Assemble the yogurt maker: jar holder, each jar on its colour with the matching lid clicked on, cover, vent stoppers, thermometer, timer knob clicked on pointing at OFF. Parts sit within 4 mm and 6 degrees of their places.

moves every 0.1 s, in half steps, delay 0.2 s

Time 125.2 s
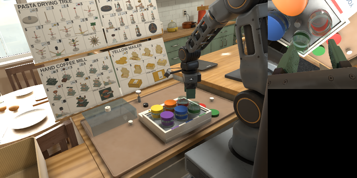C523 R560605455499600499509501600064e582502394

R548562543501492498500
R529572525
R513568513501498498500
R505556504
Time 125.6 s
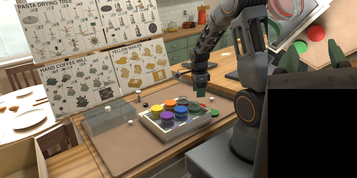C523 R572615466500600499503501600064e583508407

R502530501
R500510500
hold
hold
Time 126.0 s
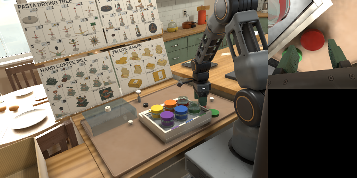C523 R573625467500600500502500600064e582511412

R500518500
R501534498
R501538498
R500534500
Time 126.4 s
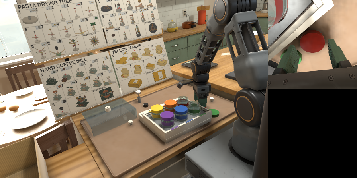C523 R573629467500600500502500600064e582512415

R500520500
R500506500
hold
R500500500500500500483
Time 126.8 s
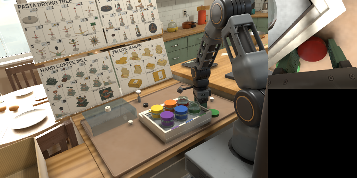C523 R573633467500600500502500600064e582514418

hold
hold
hold
hold
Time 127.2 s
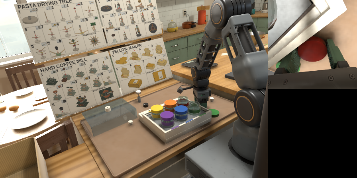C523 R573633467500600500502500600056e582514418

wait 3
R500476500
R498450499
R494420498
R487406494500502500500
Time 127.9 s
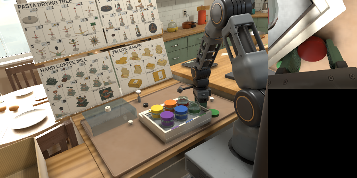C523 R573630467500600500502500600056e582512414

R463408486500508500500
R439422477500514500500
R417446470500518500500
R406472467499518502500
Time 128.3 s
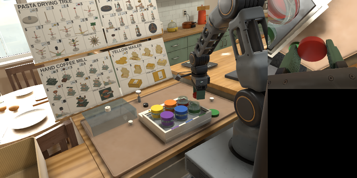C523 R568611465501600501506499600056e582505400

R424502473499514502500
R451522482499510502500
R476520491499506502500
hold
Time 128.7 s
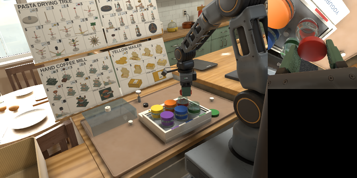C523 R550608458501600500519499598056e578504398

hold
hold
R500506500
R501510498
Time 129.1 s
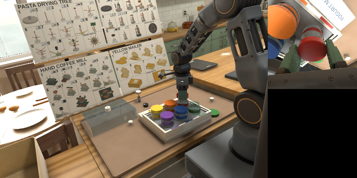C523 R549609458500600500520500598056e577505398

R501516498
R500522500
R500524500
R500522500
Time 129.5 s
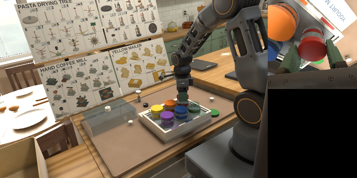C523 R549612458500600500520500598056e576505400

R500516500
R500514500
R500504500
R500496500
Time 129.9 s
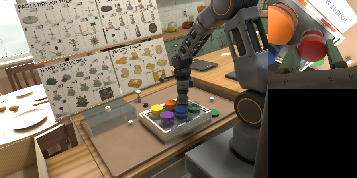C523 R549613458500600500520500598056e576506401

R500494500
R500494500
hold
hold
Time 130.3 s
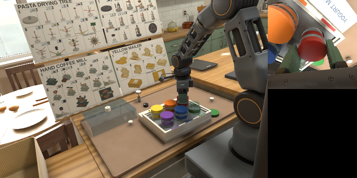C523 R549612458500600500520500598056e576506400

hold
hold
R500502500
R500506500500500500510
R500504500500500500508
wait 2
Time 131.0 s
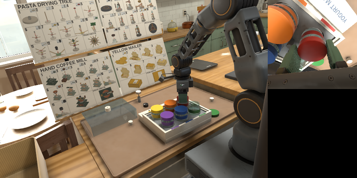C523 R549613458500600500520500598056e576506401

hold
hold
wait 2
R504478498
R514458496
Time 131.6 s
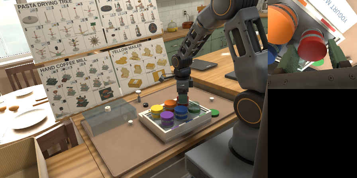C523 R549613458500600500520500598064e576506401

R544456489500496500500
R576472484500494500500
R593490479500494500500
R597508477500492500500
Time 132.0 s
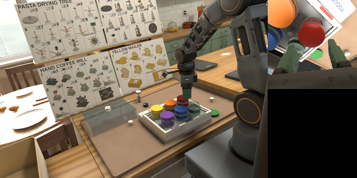C523 R559605456500600500517500599064e582502393

R593528479500492497500
R585542480500494497500
R561560484
R537570491500498500500
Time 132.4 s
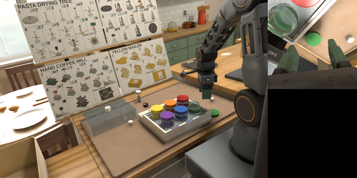C523 R578610451500600500512500599064e587501390

R518566496
R507554498
R501530498
R500510500
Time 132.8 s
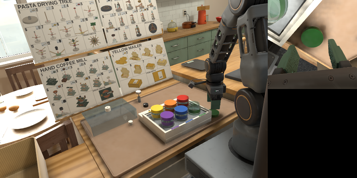C523 R584623450500600500511500599064e587504400

hold
hold
R500518500
R500536500500498497500
